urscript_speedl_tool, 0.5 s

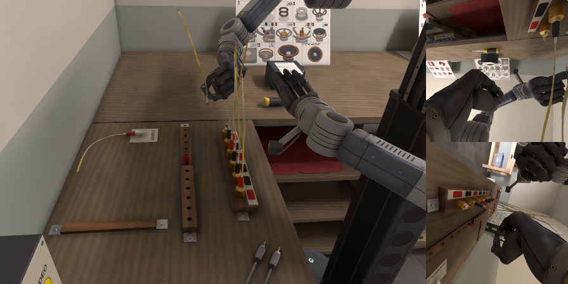R -7 356 735, -72 47 -51, 56 -3 -82, 0, tips 18 38 106, 19 52 108, 7 45 63, -10 43 56, -22 42 51. L 163 297 727, -46 -46 76, -39 -66 -64, 0, tips 15 -41 123, 22 -51 126, 4 -50 125, -12 -51 122, -27 -53 109. Base. Camera 493, 2 56 83, 100 -3 0

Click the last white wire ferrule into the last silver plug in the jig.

speedl(in_tool([0.109, 0.062, -0.030, -0.32, -0.29, -0.22]), a=5) # right
rq_move(255) # right
set_thumb([0.000, 0.000, 0.000]) # right
set_index([0.000, 0.000, 0.000]) # right
set_middle([0.000, 0.000, 0.000]) # right
set_ring([0.000, 0.000, 0.000]) # right
set_little([0.000, 0.000, 0.000]) # right
speedl(in_tool([-0.001, 0.000, 0.000, 0.00, 0.00, 0.00]), a=5) # left
rq_move(255) # left
set_thumb([0.000, 0.000, 0.000]) # left
set_index([0.000, 0.000, 0.000]) # left
set_middle([0.000, 0.000, 0.000]) # left
set_ring([0.000, 0.000, 0.000]) # left
set_little([0.000, 0.000, 0.000]) # left
set_base([0.000, 0.000, 0.000])
